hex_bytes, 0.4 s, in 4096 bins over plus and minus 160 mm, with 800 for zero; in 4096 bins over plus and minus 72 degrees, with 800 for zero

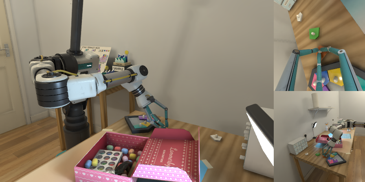R 130 441 865, 57 82 -3, -82 57 3, 8, tips 0 -9 199, 10 4 199, -10 5 198. Camera 462, 0 29 96, 100 1 0

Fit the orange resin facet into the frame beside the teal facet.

7E37726A47FF7F27EFFFF800800800800800800800800800
